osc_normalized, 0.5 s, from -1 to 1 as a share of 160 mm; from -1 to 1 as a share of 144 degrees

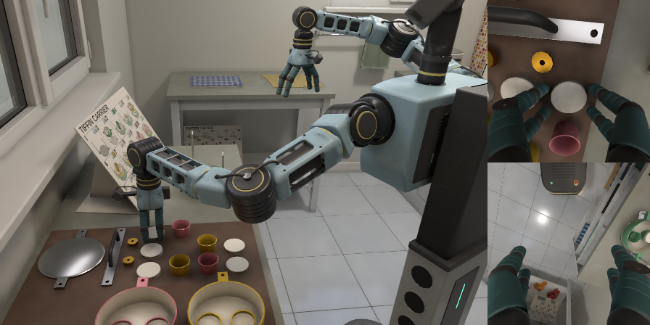R 473 48 302, 0 0 -100, 0 100 0, 112, tips 19 -66 131, 19 66 131, -19 66 131, -19 -66 131. L 349 613 28, -1 0 -100, 93 -36 0, 52, tips 18 34 131, 19 -34 131, -19 -34 131, -19 34 131. Base. Camera -473 869 636, 75 -49 -44, -53 -84 2

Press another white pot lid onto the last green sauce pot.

[0.000, 0.000, 0.000, 0.000, 0.000, 0.000, -1.00, 0.000, 0.000, 0.000, 0.000, 0.000, 0.000, 0.000, 0.000, 0.000, 0.000, 0.000, 0.000, -0.001, -0.003, -0.006, 0.000, 0.000, 0.000, 0.44, 0.000, -0.075, 0.000, 0.000, 0.075, -0.001, 0.000, 0.075, 0.000, 0.000, -0.077, 0.006, 0.000, 0.000, 0.000]
